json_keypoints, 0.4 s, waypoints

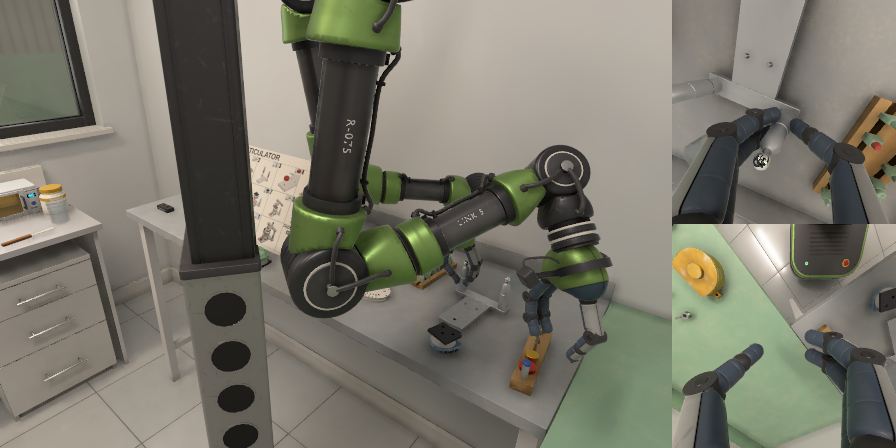R 351 -290 222, 0 0 -100, -8 100 0, 45, tips 0 -31 145, 12 30 147, -12 30 147. L 461 150 49, 17 -19 -97, -66 70 -25, 10, tips 0 14 146, 12 -12 147, -12 -15 147. Base. Camera -89 -716 639, 22 88 -41, 97 -24 0
{"right": {"points": [351.2, -290.0, 342.3, 353.8, -322.3, 222.4, 348.4, -258.0, 222.3], "thumb": [0.0, -31.4, 145.4], "index": [11.5, 30.5, 146.7], "middle": [-11.5, 30.1, 146.7]}, "left": {"points": [439.8, 172.7, 164.6, 450.4, 161.1, 44.6, 470.6, 139.7, 52.4], "thumb": [0.0, 14.3, 145.9], "index": [11.5, -11.6, 146.6], "middle": [-11.5, -14.8, 147.5]}, "base": [0.0, 0.0, 0.000]}

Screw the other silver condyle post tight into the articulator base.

{"right": {"points": [350.9, -290.2, 342.3, 353.5, -322.3, 222.3, 348.1, -258.2, 222.3], "thumb": [0.0, -31.0, 145.3], "index": [11.5, 30.6, 146.6], "middle": [-11.5, 30.2, 146.6]}, "left": {"points": [440.1, 172.4, 160.9, 454.7, 157.3, 42.3, 468.0, 143.2, 47.4], "thumb": [0.0, -8.7, 133.8], "index": [11.5, 3.4, 139.6], "middle": [-11.5, 4.2, 138.3]}, "base": [0.0, -0.1, 0.000]}
